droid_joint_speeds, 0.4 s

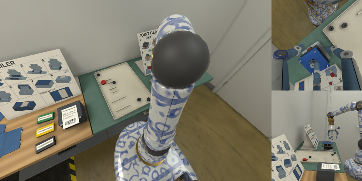R joints -2 4 -38 108 -4 73 -56, 332 -218 156, -14 -4 -99, 92 36 -15, 60, tips 0 -46 147, 30 17 147, -30 17 147. Torso joints 447. Base. Camera 6 118 613, 54 -27 -80, -45 -89 0

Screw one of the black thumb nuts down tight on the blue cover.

[-0.14, -0.36, 0.15, 0.33, -0.13, -0.14, -0.14, 0.82, 0.000, 0.042, 0.000, -0.023, -0.013, 0.000, 0.022, -0.013, 0.000, 0.000, 0.000, 0.000, 0.000]
